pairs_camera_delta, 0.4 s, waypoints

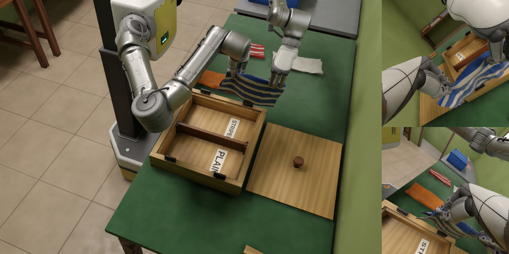R 169 -212 1259, -2 63 78, 37 -71 59, 0, tips 17 43 135, 26 56 136, 6 55 136, -11 52 132. L 313 -166 1224, -2 63 78, 37 -72 59, 0, tips 17 -39 135, 25 -53 135, 7 -54 137, -11 -51 132. Base. Camera 1064, 1 -63 -77

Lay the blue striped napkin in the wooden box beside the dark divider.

R: position x=-6 y=-2 z=-2 rotation rx=+0.0 ry=+0.3 rz=-0.2 grip=+1 thumb thumb_x=+2 thumb_y=+14 thumb_z=-5 index index_x=-3 index_y=-8 index_z=-2 middle middle_x=+0 middle_y=-3 middle_z=-2 ring ring_x=+0 ring_y=+0 ring_z=+0 | L: position x=-6 y=-2 z=-3 rotation rx=+0.0 ry=+0.3 rz=-0.3 grip=+1 thumb thumb_x=+2 thumb_y=-15 thumb_z=-5 index index_x=-2 index_y=+7 index_z=-3 middle middle_x=-1 middle_y=+6 middle_z=-3 ring ring_x=+0 ring_y=-1 ring_z=+0 | base forward=-76 left=-19 turn_left=-0.4
